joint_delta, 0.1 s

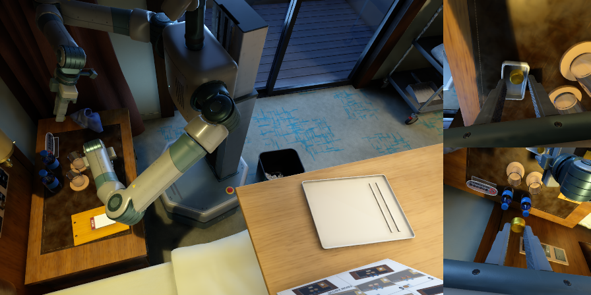R joints 96 37 -85 133 71 -96 94, 551 -136 891, 47 0 -88, 0 100 0, 26. L joints 64 14 -101 98 62 -63 0, 482 -79 533, 0 -26 -97, 100 0 0, 42. Torso joints 545. Base. Camera 424 734 1769, -34 -45 -83, -87 49 9

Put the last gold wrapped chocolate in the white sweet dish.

R493501495504490503501498 L527513513545512473523505 B500500500
